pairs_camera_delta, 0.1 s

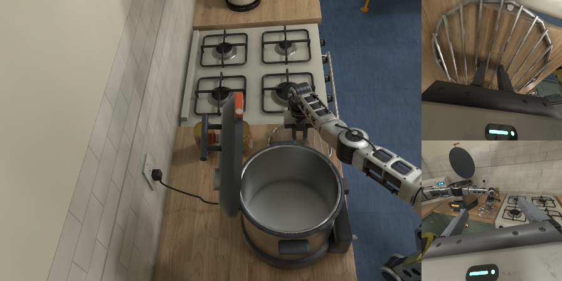R 741 -408 1245, -94 35 0, -31 -82 49, 110. L 327 -3 1461, 12 76 64, 99 -2 -16, 25. Camera 1235, -14 -58 -80

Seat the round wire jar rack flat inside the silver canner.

R: position x=+0 y=+0 z=+0 | L: position x=-1 y=-16 z=-18 grip=-25
